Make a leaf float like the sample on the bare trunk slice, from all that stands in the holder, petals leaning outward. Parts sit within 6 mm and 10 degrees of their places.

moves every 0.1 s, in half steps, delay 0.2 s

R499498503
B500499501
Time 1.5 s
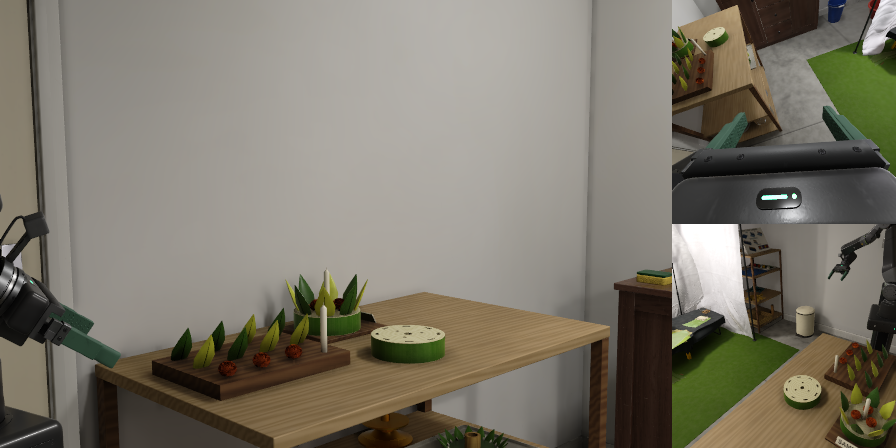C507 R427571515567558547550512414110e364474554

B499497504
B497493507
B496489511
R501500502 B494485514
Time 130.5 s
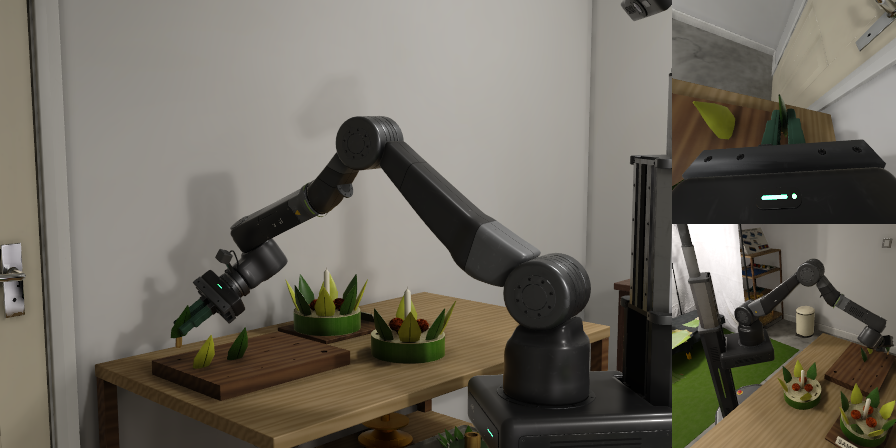C507 R418609688426555461434453559009e516514665

R514474504530476503500
R518474505530474503500
R523476507532476501500
R526478509532476501500
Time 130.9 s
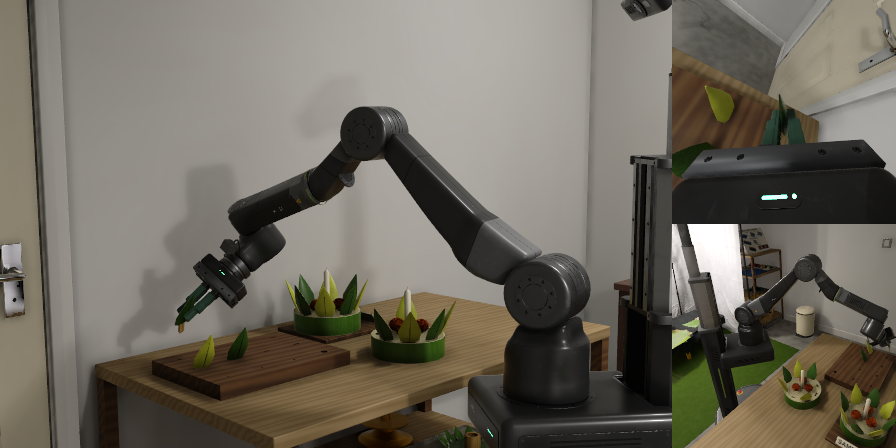C507 R420603689431562462427441535009e519510663

R526478511530476501500
R531480513529474499500
R534480516530474497500
R539482517530474497500
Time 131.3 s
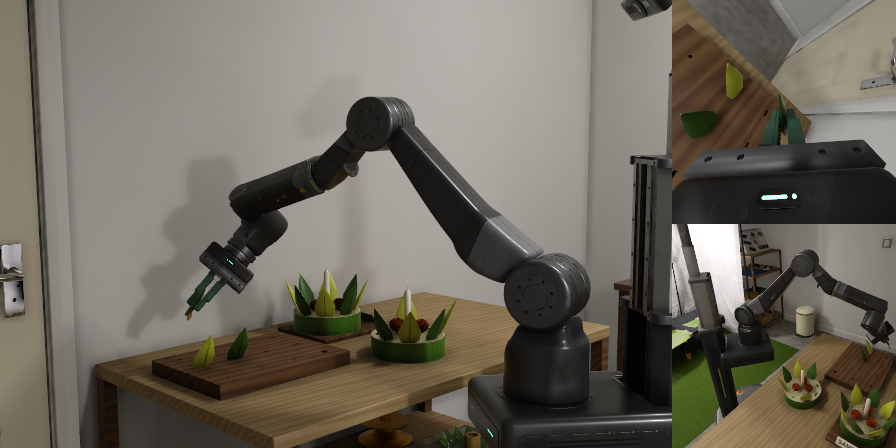C507 R426598691438570465424436507009e521506660

R541482517530474497500
R544484520530474495500
R546486521527474494500
R549486522527474492500
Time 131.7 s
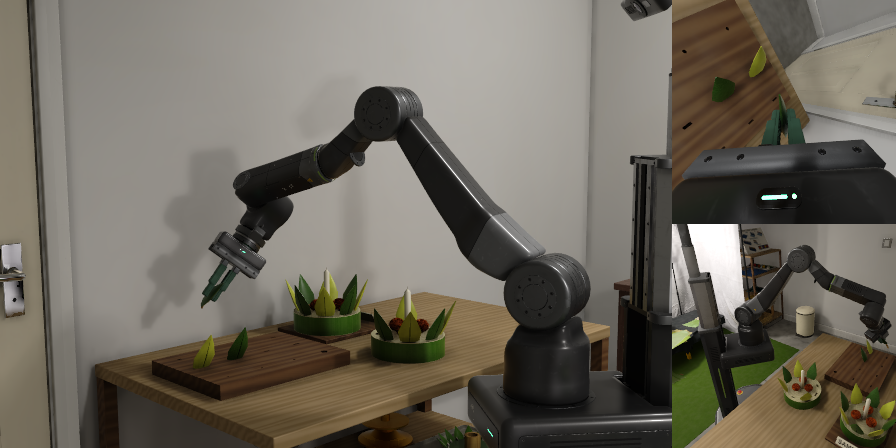C507 R434595695447579470423440477009e525501658

R551488524527474492500
R554488525526474490500
R558492526526474488500
R559492528526472488500
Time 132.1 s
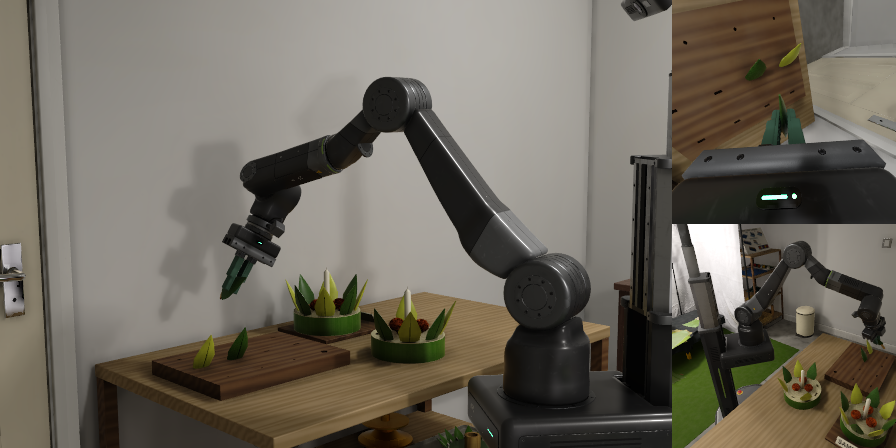C507 R444593700457587477427451452009e529497656

R561492529525472486500
R562494531522472485500
R563496528522472483500
R566498530519472481500
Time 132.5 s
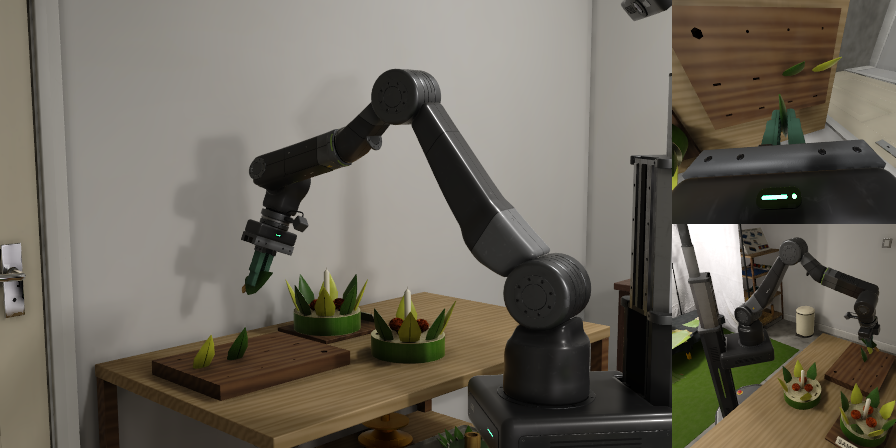C507 R457591707470594486436469430009e533494655

R566496530519470481500
R566498532517470480500
R566500530516472478500
R566502530516472476500
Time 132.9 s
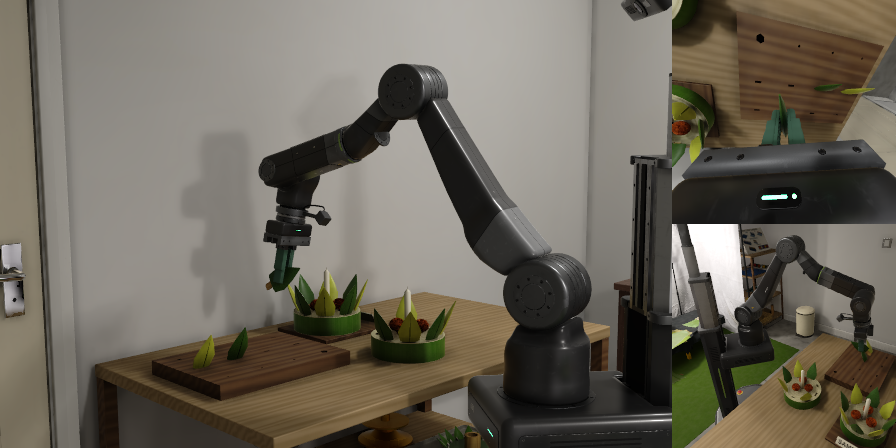C507 R471591713485599495450488414009e536491655

R565502528514472477500
R565504528511472476500
R563504528509472476500
R561504529509472474500
